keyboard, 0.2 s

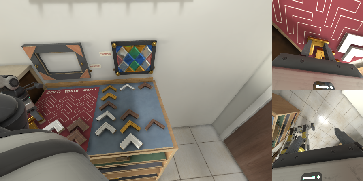R 440 185 -107, 0 100 0, 82 0 -57, 110. L -496 488 342, 0 100 0, 77 0 -64, 40. Base. Head 35 43. Camera 545, 0 68 73, 100 0 0

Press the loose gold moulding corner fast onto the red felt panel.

L> f1
